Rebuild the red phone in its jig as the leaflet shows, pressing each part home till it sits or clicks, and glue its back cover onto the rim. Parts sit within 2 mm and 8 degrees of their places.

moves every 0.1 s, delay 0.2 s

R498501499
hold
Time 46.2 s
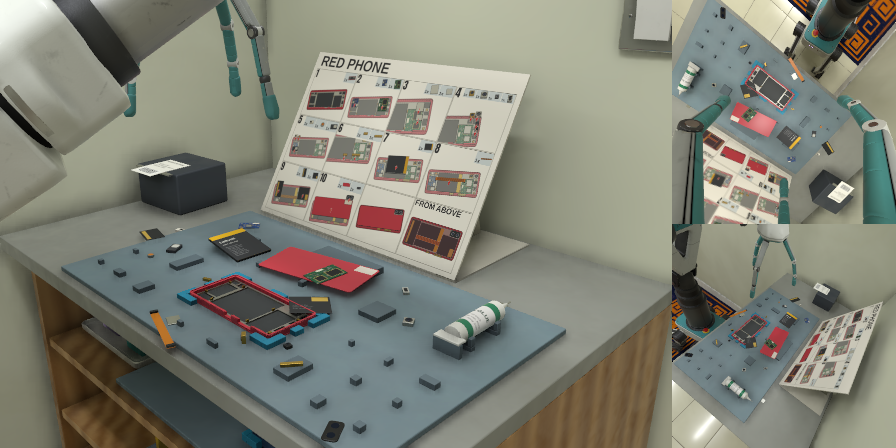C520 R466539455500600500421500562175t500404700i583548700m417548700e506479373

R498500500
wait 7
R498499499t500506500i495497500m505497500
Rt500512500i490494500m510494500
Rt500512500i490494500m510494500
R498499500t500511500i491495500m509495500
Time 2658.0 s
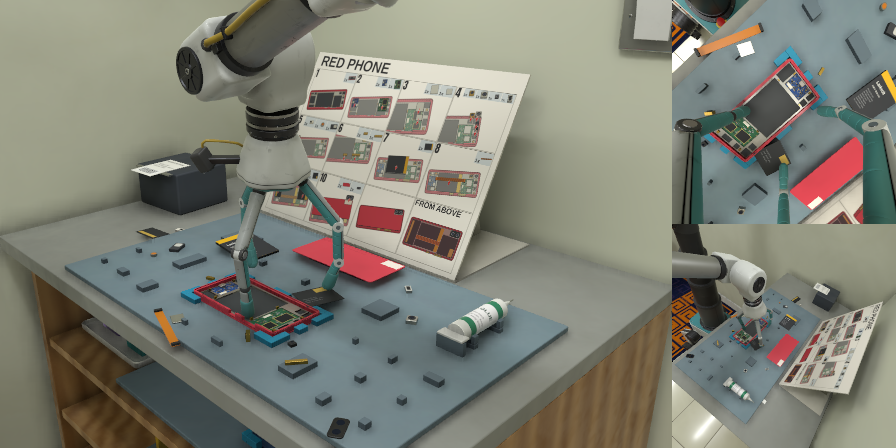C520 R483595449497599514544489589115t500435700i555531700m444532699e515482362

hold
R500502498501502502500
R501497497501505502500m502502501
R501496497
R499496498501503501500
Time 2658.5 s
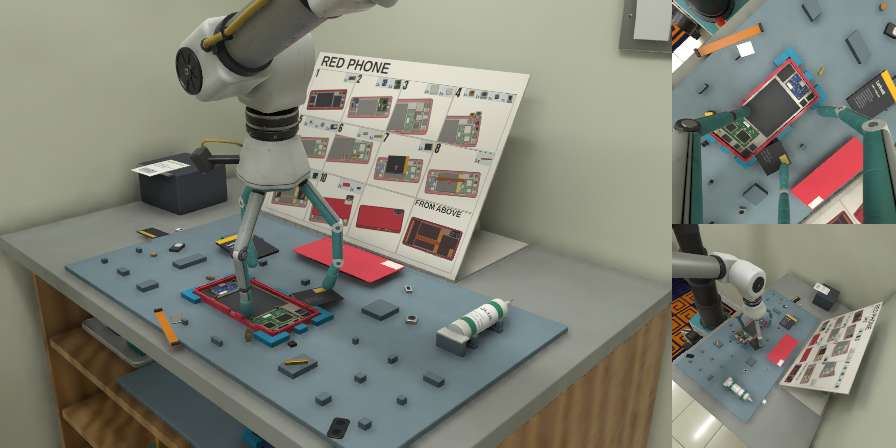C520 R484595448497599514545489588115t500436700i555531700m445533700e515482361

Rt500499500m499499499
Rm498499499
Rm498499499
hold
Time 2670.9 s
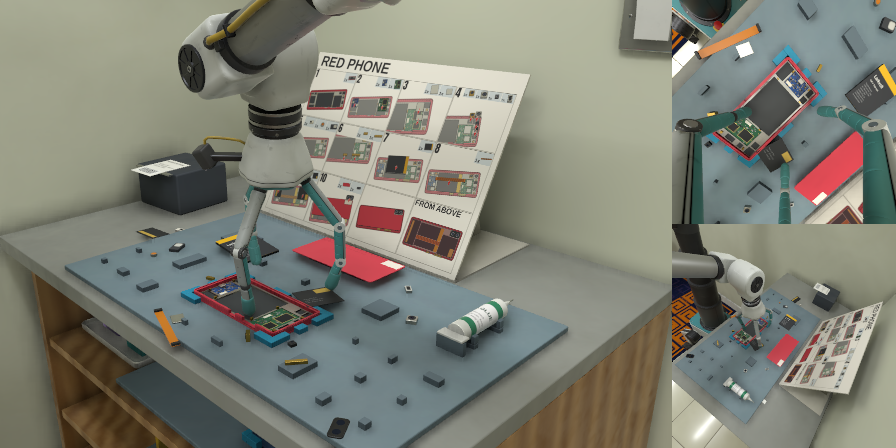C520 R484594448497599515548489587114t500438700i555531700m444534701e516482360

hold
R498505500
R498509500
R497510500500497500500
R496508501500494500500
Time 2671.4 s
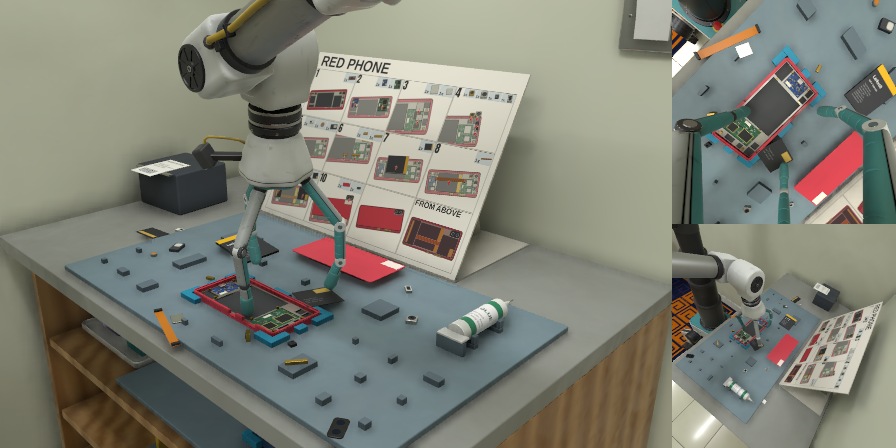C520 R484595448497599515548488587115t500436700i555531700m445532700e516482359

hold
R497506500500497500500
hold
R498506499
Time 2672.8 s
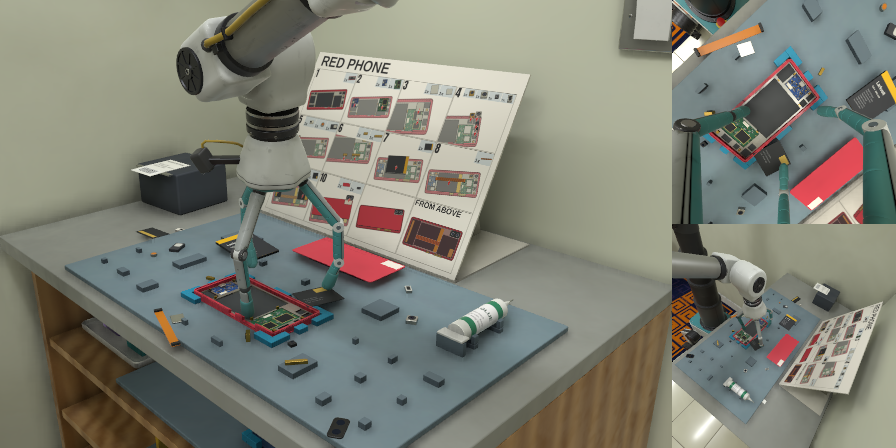C520 R483595449497599514544489589115t500435699i555531700m444532699e515482362

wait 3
R498506499
R500502498501502502500
R501497497501505502500e502494497
R501496497
Rm499499500
Rt500499499m499499499
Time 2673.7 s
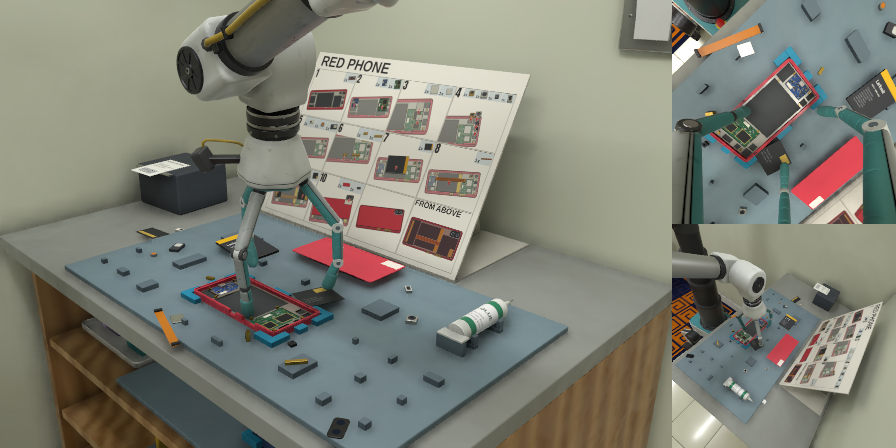C520 R484595448497599514546489588114t500437700i555531700m446533700e515482361

hold
hold
hold
R498505500500501499500
R497509500500500499500
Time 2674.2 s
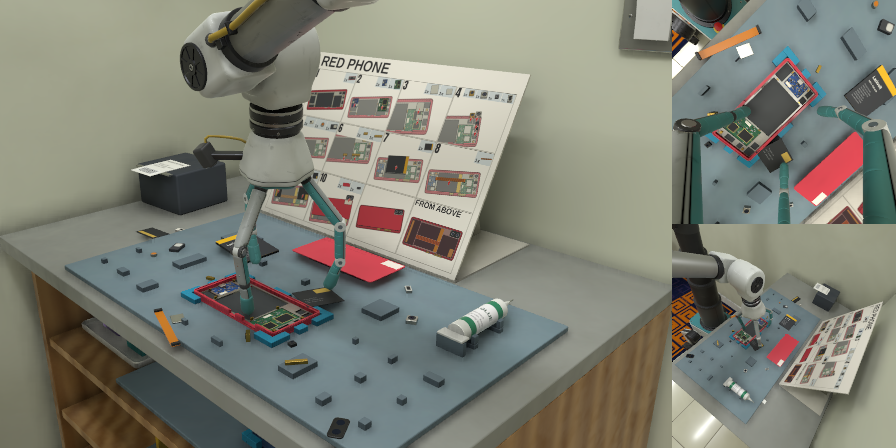C520 R484594448496599515548489587115t500436699i555531700m445532700e516481360

R496510500500497499500
R496507501500494500500
R496506501
R498506501t500499501
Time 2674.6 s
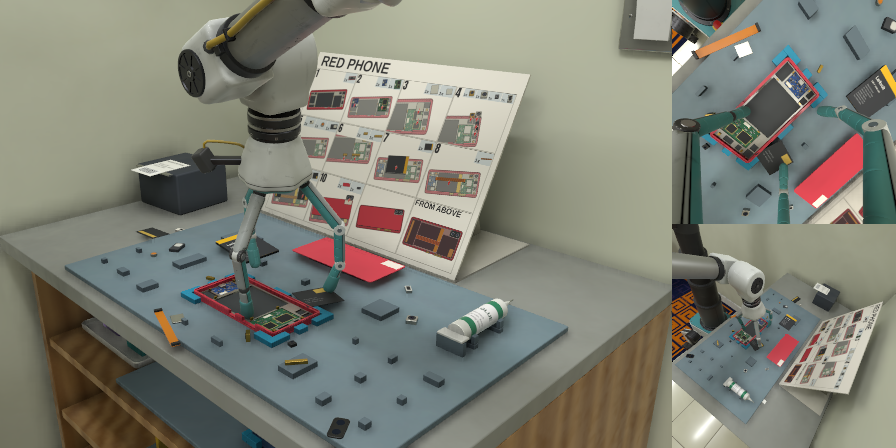C520 R484596448497599515547489588115t500436699i555531700m444532699e516482361

hold
hold
hold
hold
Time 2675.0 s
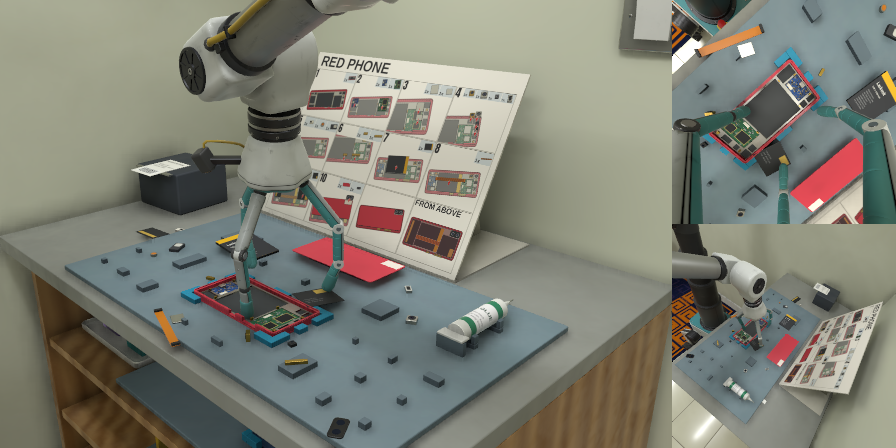C520 R483596448496599514544490589116t500436699i555531700m444532699e516481362

hold
Rt500501501m502501501
hold
Rm502502501
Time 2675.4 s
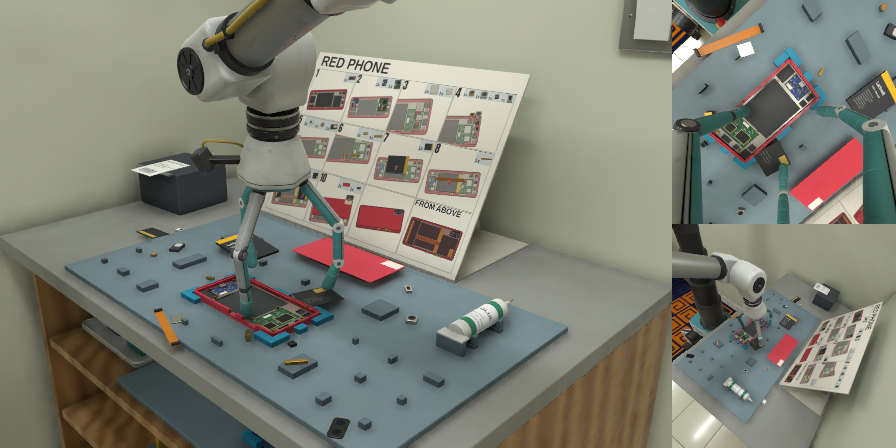C520 R483595449497599514544489589116t500435699i555531700m444531699e516482362

Rt500502500
hold
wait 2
Rm502502502
hold
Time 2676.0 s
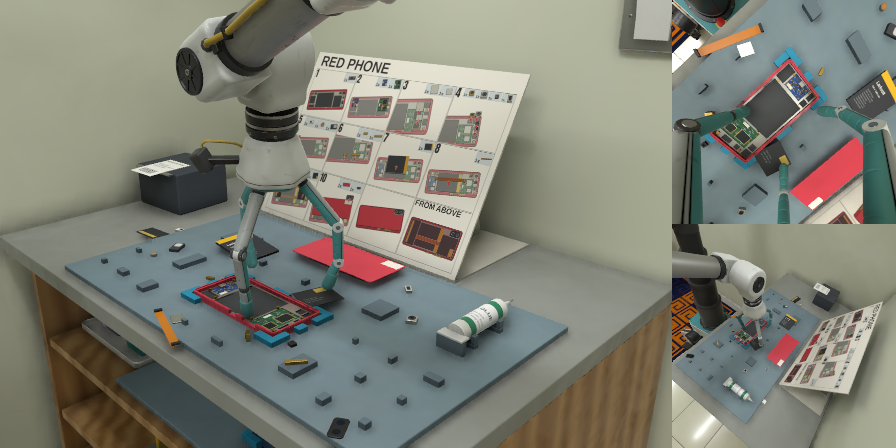C520 R483595448497599514544489589115t500435699i555531700m444532699e516482362

hold
R499506499
R500502498500502502500t500502500
R501497497500505502500
R501496498
R500496498501503501500
Rt500499500m499499499
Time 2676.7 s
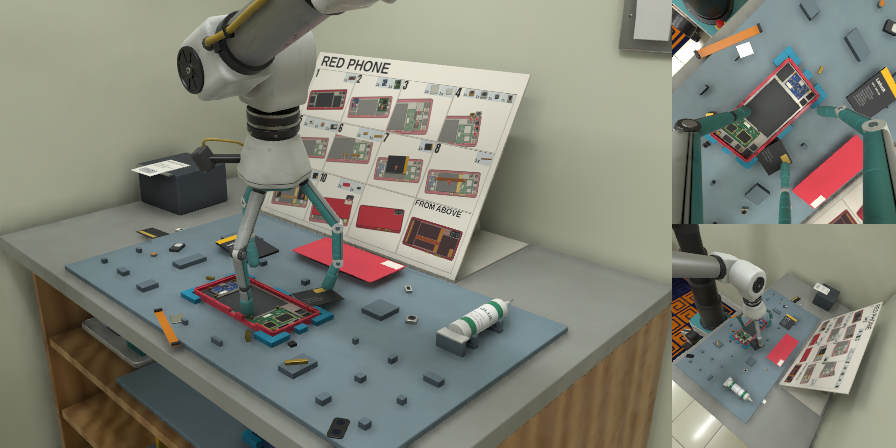C520 R484595448497599514547489587114t500437699i555531700m447534701e516481361

Rm499498499
hold
hold
R498505499m499500500
R497509499500499499500
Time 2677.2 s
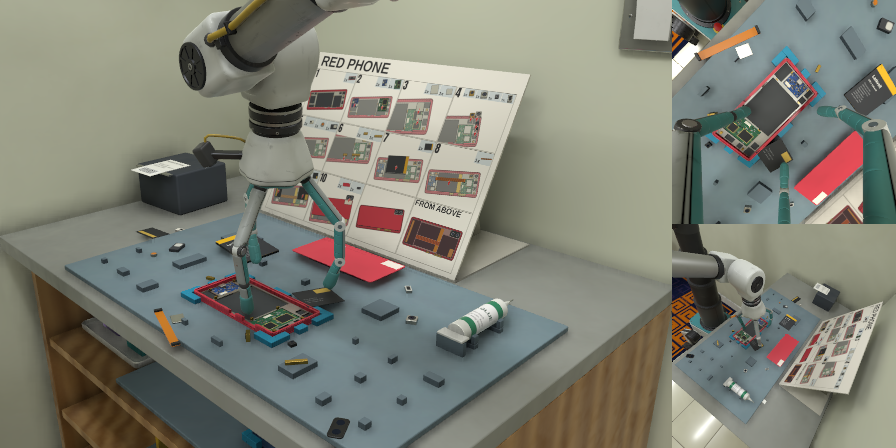C520 R484594448496599515549489587114t500436699i555531700m445532700e516481360

R497511500500496499500
R496508502500494500500
hold
hold
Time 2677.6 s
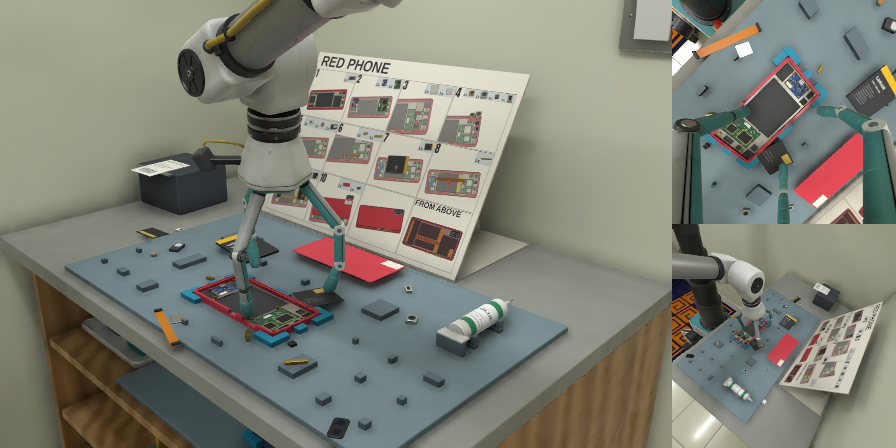C520 R484595448497599515547489588115t500436699i555531700m444532700e516482360

R498506500501499500500
R498506499m501501500
Rt500501501
hold
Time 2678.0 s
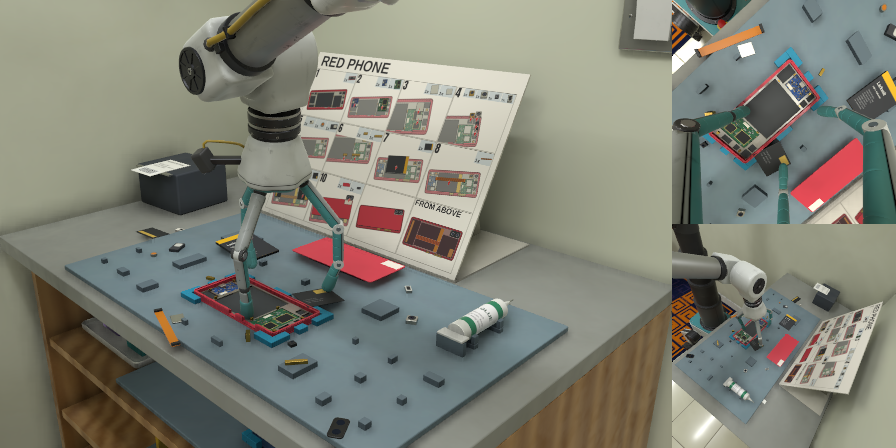C520 R483596448496599514544490589116t500435699i555531700m443531699e515482362

Rm502501501
hold
Rm502502501
hold
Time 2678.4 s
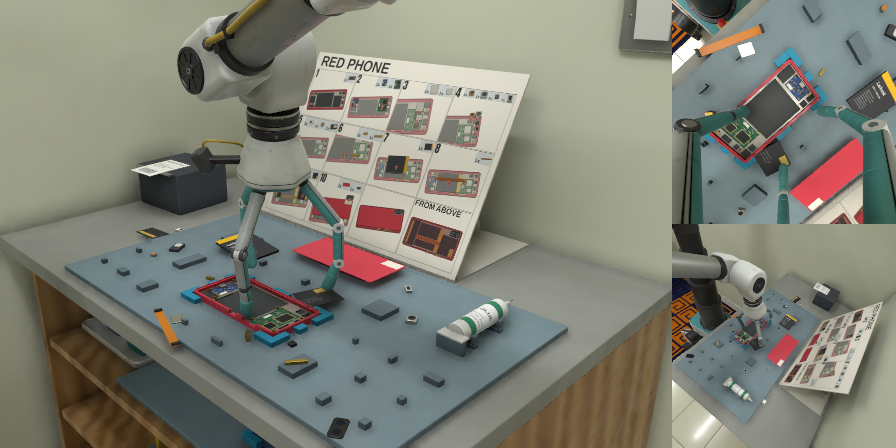C520 R483595448496599514544489589116t500435700i555531700m444531699e515482362

hold
Rt500502501m503502502
Rt500502500
hold
Rt500502500
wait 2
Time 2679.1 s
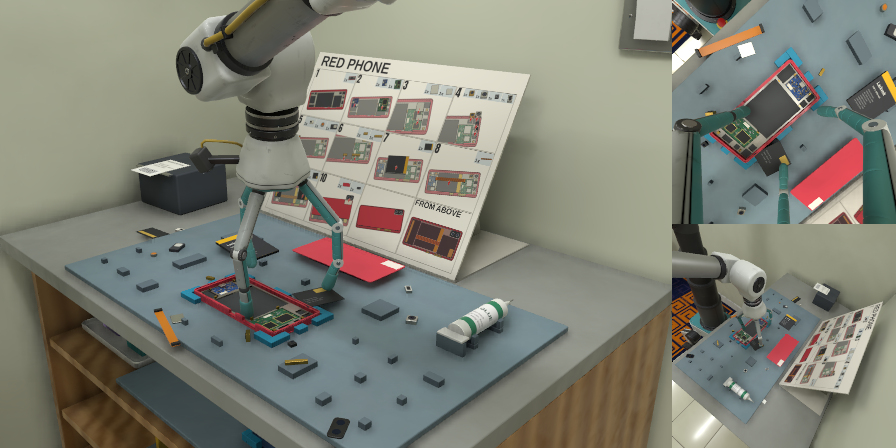C520 R483595448497599514544489589116t500435699i555531700m444532699e515482362

R499506499
R500501498501502501500m503502501
R501497498501505501500
R501496498501505501500m503502501
hold
Rt500499500m499499500
Rm498498499
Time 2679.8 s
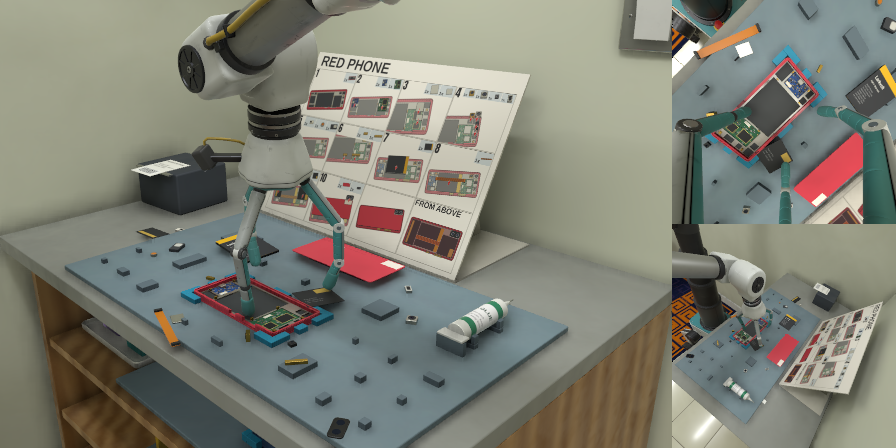C520 R484595448497599514548489587113t500437700i555531700m447534700e516482361

Rm498498499
Rm498499499
R498502499
R498507499
R497509500500498499500
R496509501500495500500
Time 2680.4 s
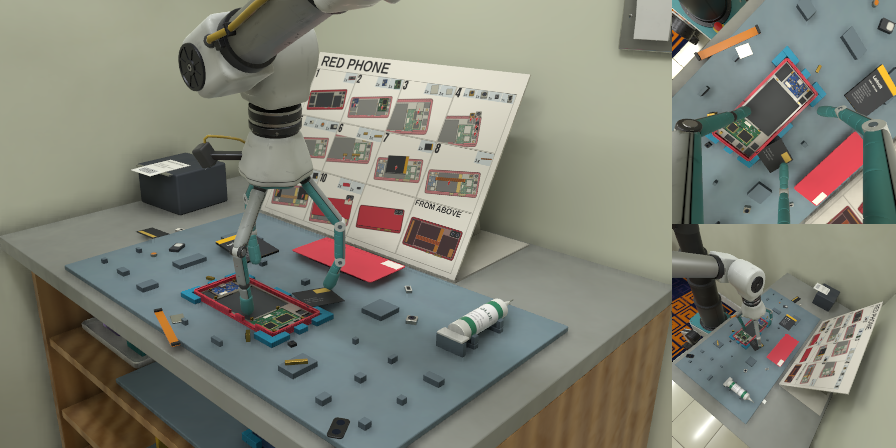C520 R484594448496599515548489587114t500437700i555531700m445532699e516481360

R496507501500494500500
hold
hold
hold
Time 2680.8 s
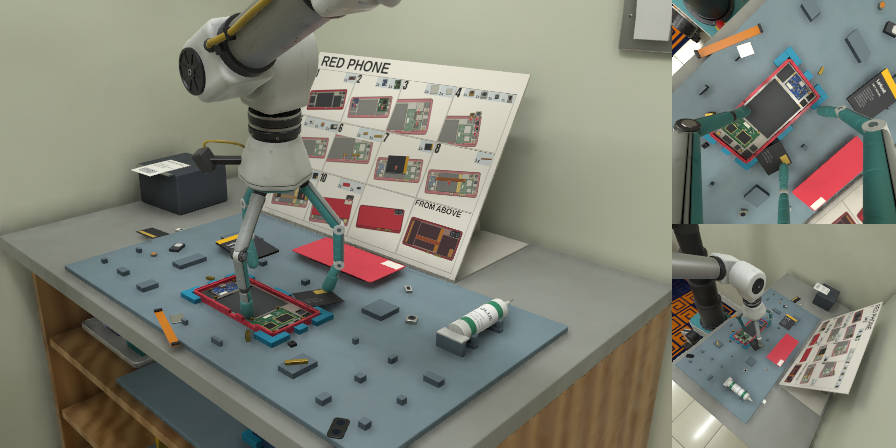C520 R483596448496599514545490589115t500436699i555531700m444532699e515482361

hold
Rm501501501
hold
hold
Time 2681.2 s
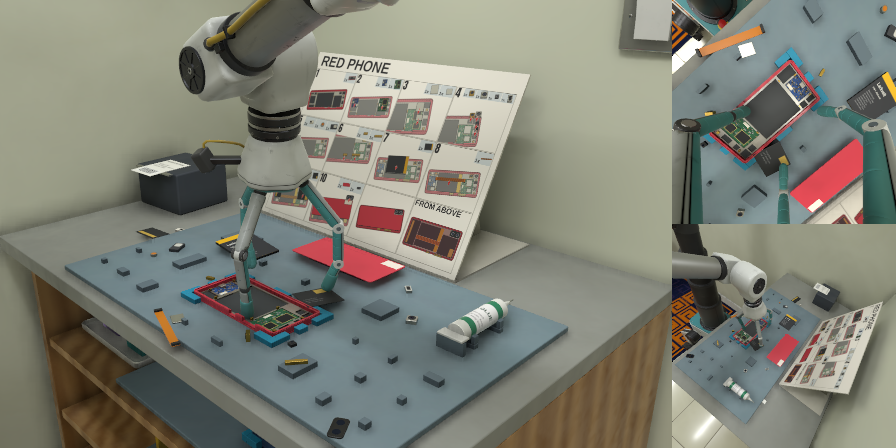C520 R483596448496599513544490589115t500436699i555531700m444531699e515482362

hold
hold
hold
Rm501502502
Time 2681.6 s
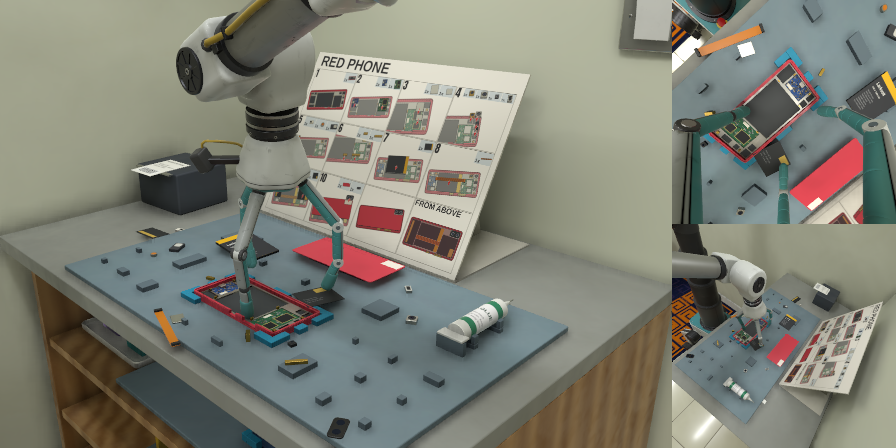C520 R483595449497599514544489589115t500435699i555531700m444531699e515482362

hold
hold
Rm501502501
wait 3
R499504498501501502500m501503501
R501498497501504502500t500502501
R501496497501505502500
R501496498501504501500m499501500
Rt500499499
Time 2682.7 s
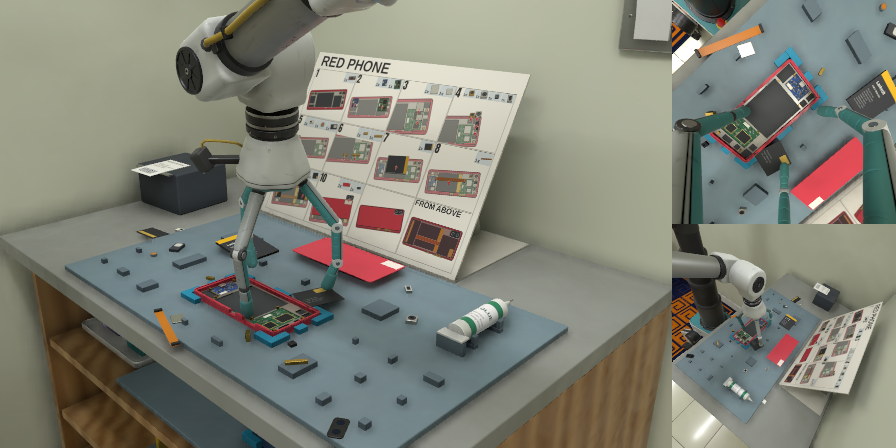C520 R483595448497599514545489588114t500436700i555531700m446533700e515482361

Rm499498499
hold
hold
R498505499
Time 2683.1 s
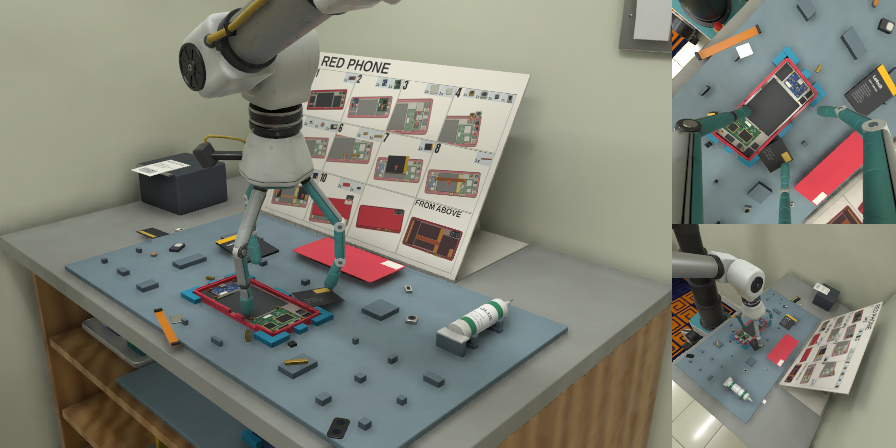C520 R484594448496599515548489587115t500436699i555531700m445533700e516482359

R497509499500499499500
R496510500500497499500e499501508
R496508502500494500500
R496506501
R497506501
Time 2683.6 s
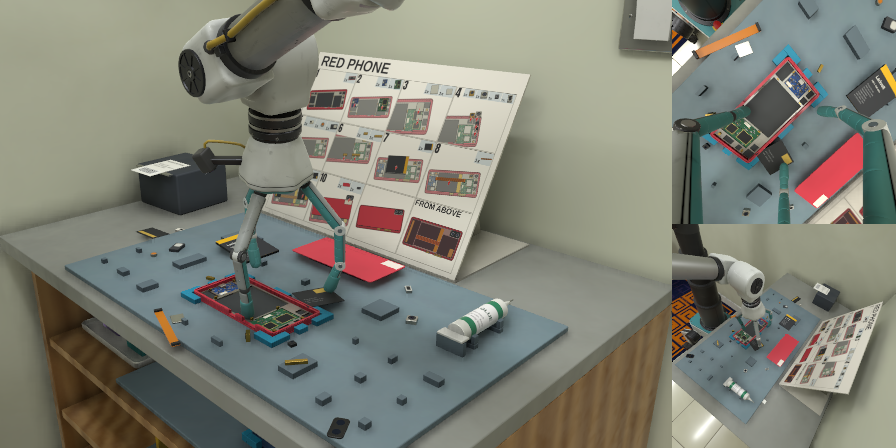C520 R484595448497599515548489587115t500436699i555531700m444532700e515482360

Rt500500501
Rt500500501
hold
Rt500501501
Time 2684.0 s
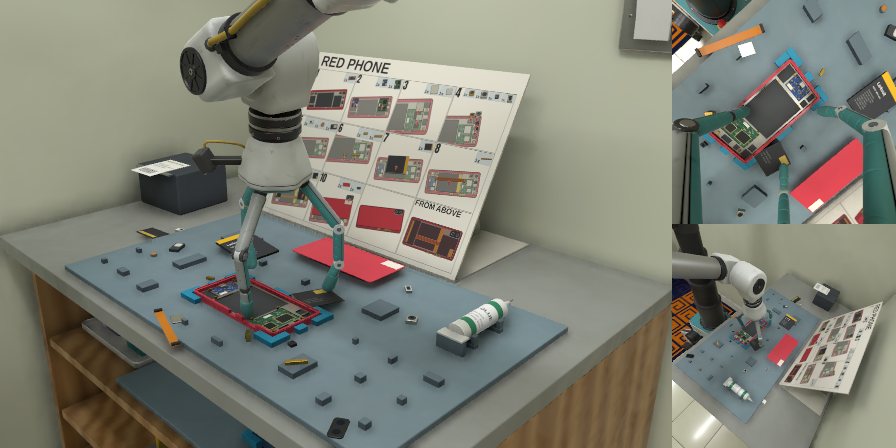C520 R483596448496599514544490589116t500435699i555531700m444532699e516481362

hold
hold
Rm501500501
hold
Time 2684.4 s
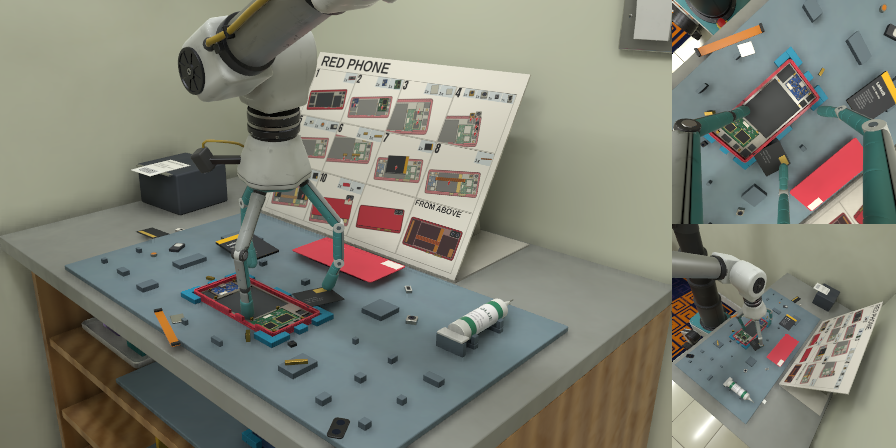C520 R483595449496599514544489589116t500435700i555531700m444532699e516481362

Rt500502500m502501501
hold
Rt500503500
hold
Rt500503501m502500502
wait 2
R498506499
R500501498500502502500
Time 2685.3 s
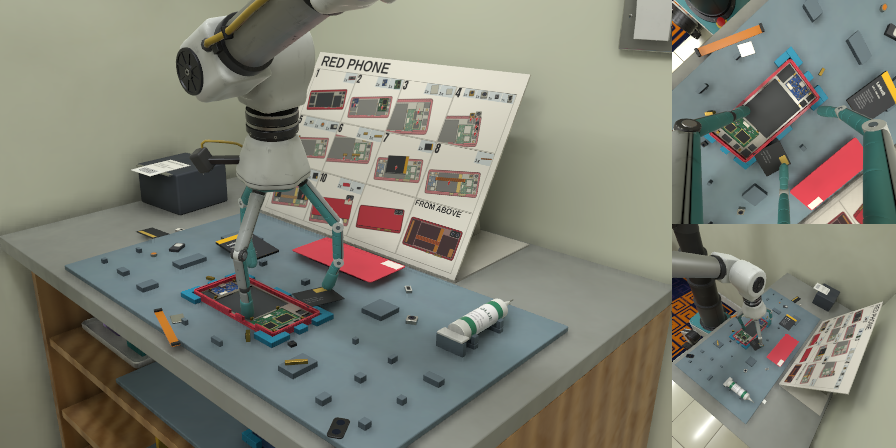C520 R483595448497599514544489589116t500435700i555531700m444532700e516481362

R501497497501505502500t500503500
R501496498501505501500
Rt500500499
Rt500498500m499500499
R498499499t500498500m499500499
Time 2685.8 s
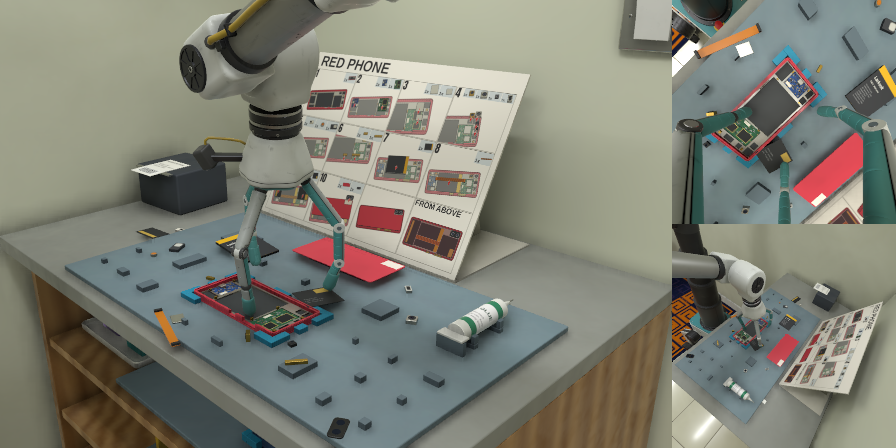C520 R484594448496599515548489587113t500438700i555531700m446532701e516481360

hold
hold
R498505499m499500500
R498509500
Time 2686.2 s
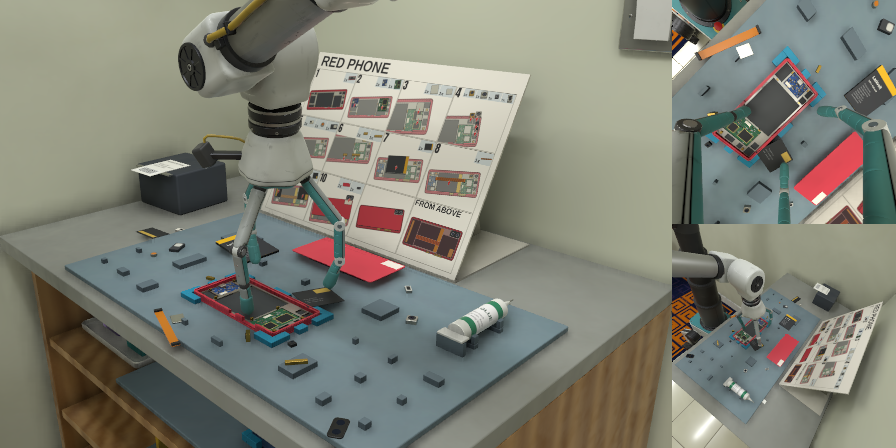C520 R484594448496599515548489587114t500436700i555531700m445532700e516481360

R497511501500497500500
R496508502500495500500
R496507501500495500500
hold
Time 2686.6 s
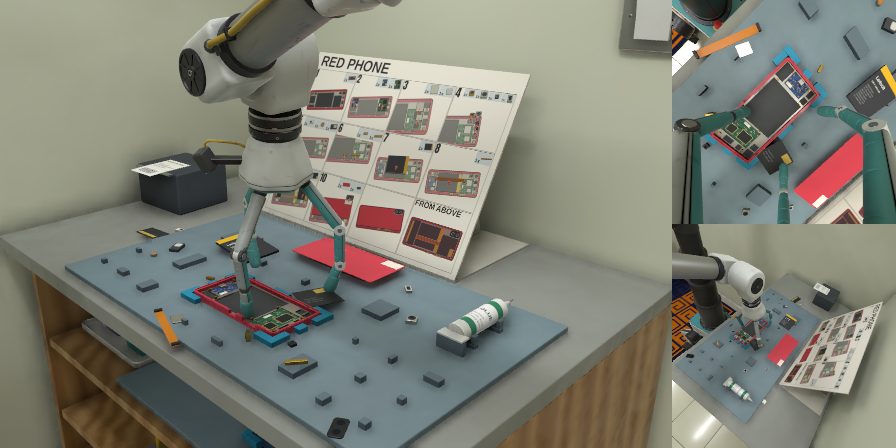C520 R484595448496599515547489588115t500436699i555531700m444532700e516482360

hold
Rm501500500
hold
hold
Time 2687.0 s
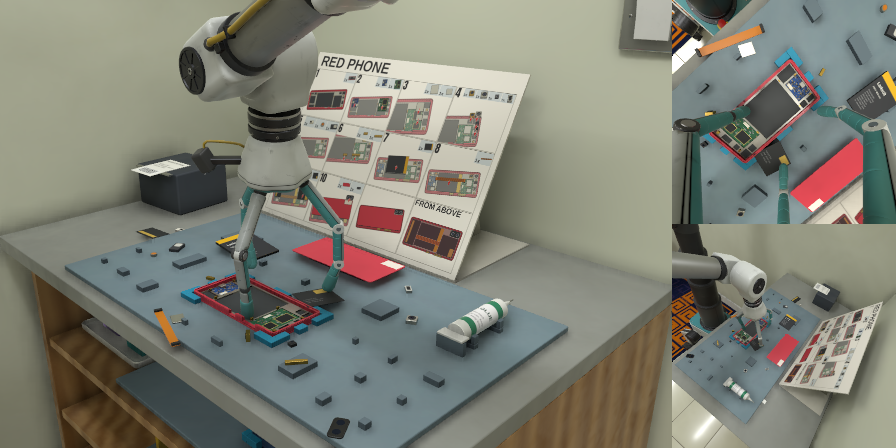C520 R483596448496599514544490589116t500436699i555531700m443532699e515482362

Rm502501501
hold
hold
hold
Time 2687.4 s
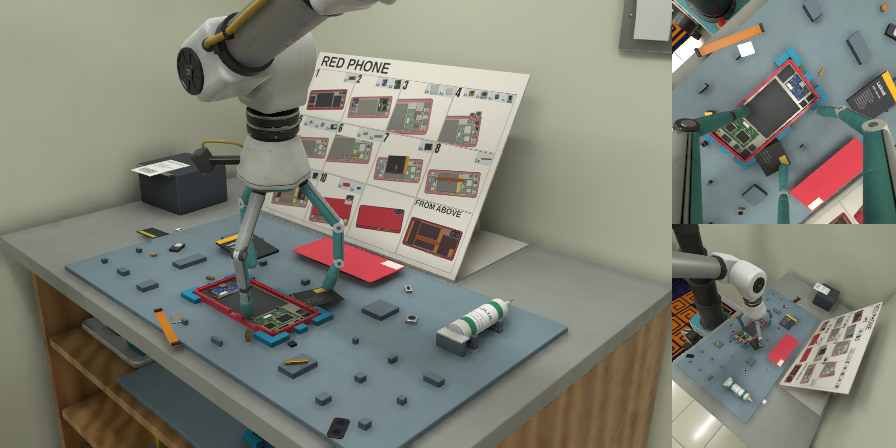C520 R483595448497599514544489589116t500435699i555531700m444532699e515482362

Rt500502501m502501501
hold
hold
Rm503501502
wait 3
R499506499
R500501498501502502500t500502500
R501496497501505502500
Rt500502500
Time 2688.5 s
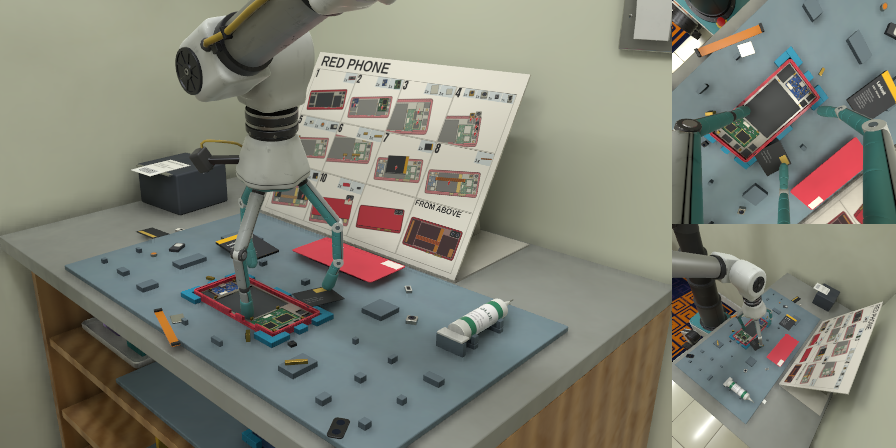C520 R483595448497599514544489589116t500435700i555531700m444532700e515482362

R499496498t500501500m500499500
Rt500499500m499499499
R498499500m498499499
hold
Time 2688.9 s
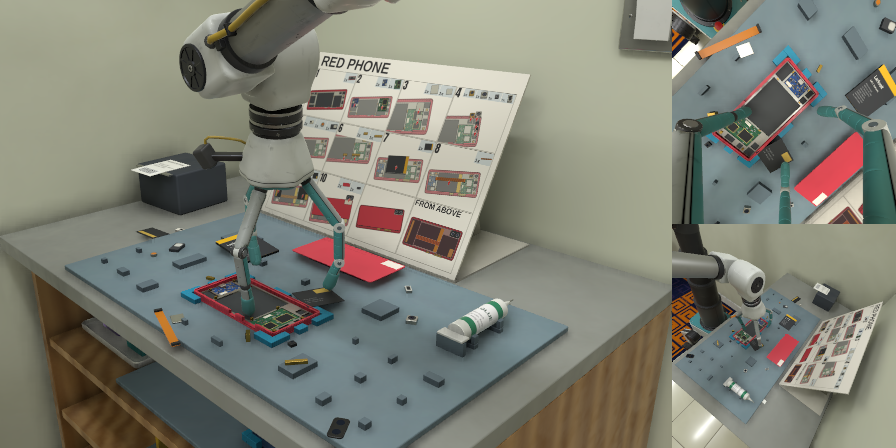C520 R484594448496599515548489587113t500438700i555531700m447533701e516481360

hold
R498505500500501499500
R498509500500500499500
R497511500500497499500
R496508501500494500500
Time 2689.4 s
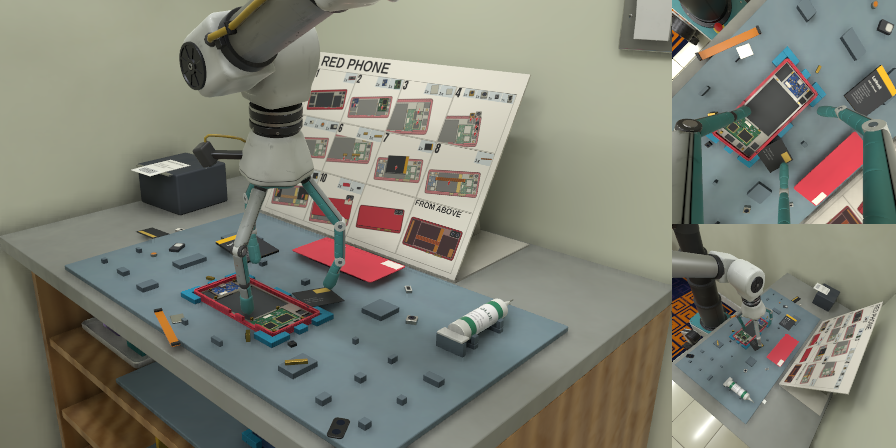C520 R484594448496599515548489587114t500436700i555531700m445532700e516481360

hold
Rt500499500
hold
hold
